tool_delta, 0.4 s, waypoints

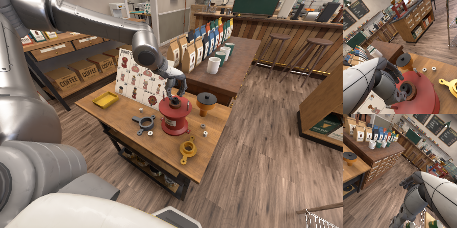R 500 103 76, 0 100 0, 42 0 91, 104, tips 9 -10 133, 25 112 135, 7 113 135, -11 113 131. L 17 336 447, -1 100 0, -80 -1 -60, 31, tips 15 -27 134, 26 -75 135, 7 -75 135, -11 -44 72. Base. Head 25 45. Camera 546, 0 71 70, 100 0 0

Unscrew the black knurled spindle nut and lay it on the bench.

R501500500500500500500 L500501522501500500499t499501500i500499500m500500500r500500499 B500500500
